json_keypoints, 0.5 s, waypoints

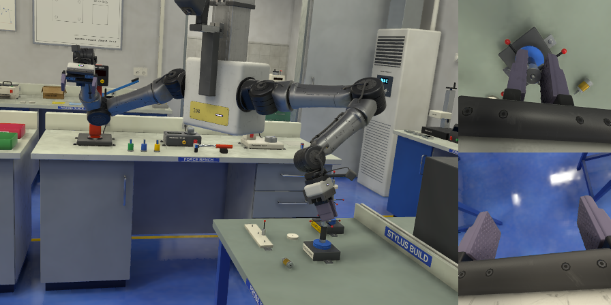R 504 -255 1203, 52 64 -57, 79 -61 4, 94. L 237 650 926, -9 44 -89, 98 19 0, 19. Base. Camera 1478 1315 1384, -74 -64 -21, -66 75 8
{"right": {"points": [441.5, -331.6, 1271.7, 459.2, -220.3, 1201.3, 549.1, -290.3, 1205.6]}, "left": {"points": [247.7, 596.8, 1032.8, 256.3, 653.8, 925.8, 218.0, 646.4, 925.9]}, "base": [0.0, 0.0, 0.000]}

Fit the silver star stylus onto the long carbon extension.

{"left": {"points": [247.7, 596.6, 1031.5, 263.3, 654.9, 924.5, 211.1, 644.8, 924.6]}}
